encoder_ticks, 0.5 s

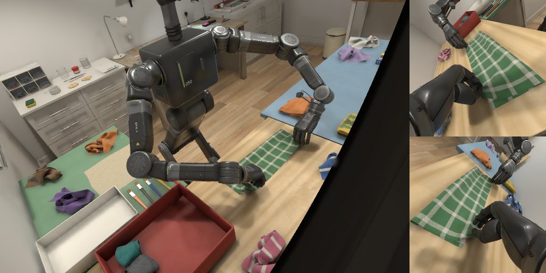R joints 42 35 -55 85 88 -65 -60, 441 -108 835, 0 7 -100, 1 100 7, 6, tips 14 36 124, 21 58 126, 4 57 125, -13 57 122, -28 59 110. L joints 69 48 -96 72 131 -57 -92, 459 225 837, -1 -10 -99, 8 99 -10, 0, tips 16 -46 121, 21 -59 126, 4 -55 124, -12 -52 122, -28 -54 109. Torso joints 358. Base. Camera 843 -561 1619, -63 44 -64, 68 72 -17
2530,2451,1423,3015,3044,1312,1361,6,14,36,124,21,58,126,4,57,125,-13,57,122,-28,59,110,2835,2591,953,2869,3537,1399,1000,0,16,-46,121,21,-59,126,4,-55,124,-12,-52,122,-28,-54,109,358,0,0,2048

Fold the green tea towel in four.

2549,2428,1405,3003,3013,1302,1389,25,15,27,124,21,66,126,4,65,125,-13,66,122,-28,67,110,2835,2591,953,2869,3537,1399,1000,0,18,-57,116,20,-45,120,4,-52,123,-12,-52,122,-28,-54,109,358,0,0,2048
